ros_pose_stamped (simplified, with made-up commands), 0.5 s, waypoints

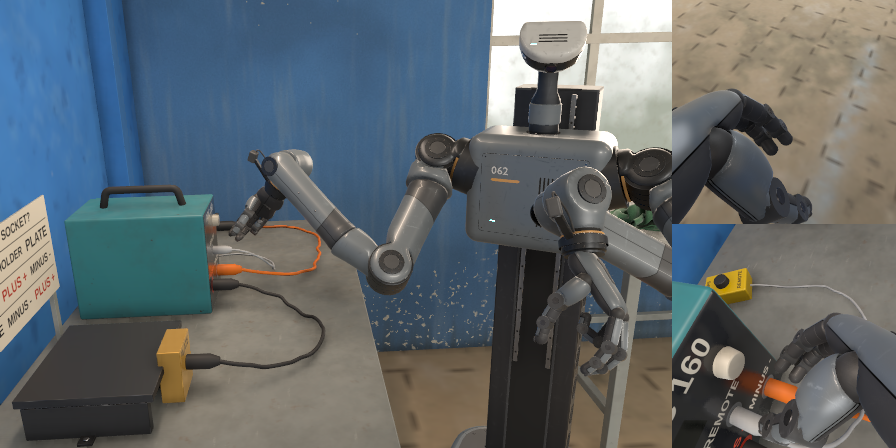R 280 -659 156, 68 -32 -66, -70 -57 -44, 44, tips 17 17 124, 26 77 124, 6 77 124, -13 41 66. L 608 151 205, 43 -39 -82, -24 -92 31, 54, tips 17 -11 124, 27 -82 125, 6 -82 125, -13 -40 67. Base. Camera 1398 231 631, -83 -46 -31, -47 88 -2
right_pose: {position: {x: 0.2797, y: -0.6585, z: 0.1555}, orientation: {x: -0.786, y: 0.463, z: -0.409, w: 0.037}}
right_gripper: {position: 0.0437}
right_thumb: {thumb_x: 0.0168, thumb_y: 0.0166, thumb_z: 0.1238}
right_index: {index_x: 0.0263, index_y: 0.0767, index_z: 0.1243}
right_middle: {middle_x: 0.0056, middle_y: 0.0769, middle_z: 0.1243}
right_ring: {ring_x: -0.0131, ring_y: 0.0406, ring_z: 0.0663}
left_pose: {position: {x: 0.6084, y: 0.1507, z: 0.2051}, orientation: {x: 0.950, y: -0.081, z: 0.242, w: 0.182}}
left_gripper: {position: 0.0542}
left_thumb: {thumb_x: 0.0168, thumb_y: -0.0113, thumb_z: 0.1236}
left_index: {index_x: 0.0267, index_y: -0.0818, index_z: 0.1251}
left_middle: {middle_x: 0.0056, middle_y: -0.0822, middle_z: 0.1246}
left_ring: {ring_x: -0.0131, ring_y: -0.0401, ring_z: 0.0668}
base: {forward: 0.0000, left: 0.0000, turn_left: 0.000}

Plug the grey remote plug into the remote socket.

right_pose: {position: {x: 0.2668, y: -0.6463, z: 0.2365}, orientation: {x: -0.860, y: 0.379, z: -0.338, w: 0.045}}
right_gripper: {position: 0.0434}
right_thumb: {thumb_x: 0.0162, thumb_y: 0.0171, thumb_z: 0.1231}
right_index: {index_x: 0.0263, index_y: 0.0766, index_z: 0.1243}
right_middle: {middle_x: 0.0056, middle_y: 0.0767, middle_z: 0.1242}
right_ring: {ring_x: -0.0133, ring_y: 0.0406, ring_z: 0.0664}
left_pose: {position: {x: 0.6082, y: 0.1503, z: 0.2052}, orientation: {x: 0.950, y: -0.081, z: 0.242, w: 0.182}}
left_gripper: {position: 0.0543}
left_thumb: {thumb_x: 0.0162, thumb_y: -0.0114, thumb_z: 0.1239}
left_index: {index_x: 0.0265, index_y: -0.0817, index_z: 0.1246}
left_middle: {middle_x: 0.0056, middle_y: -0.0821, middle_z: 0.1247}
left_ring: {ring_x: -0.0133, ring_y: -0.0401, ring_z: 0.0669}
base: {forward: -0.0001, left: 0.0000, turn_left: 0.000}
